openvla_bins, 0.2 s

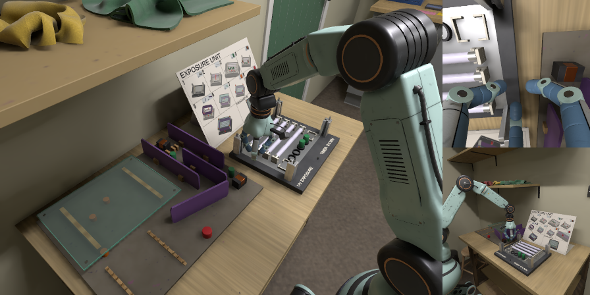R 110 13 908, -1 75 66, -95 19 -24, 30, tips 0 -23 147, 20 12 146, -20 11 147. Base. Camera 690, 2 -75 -66

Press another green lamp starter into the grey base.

98 138 117 128 116 118 54 128 128 128 128 128 128 128 128 128 128 128 128
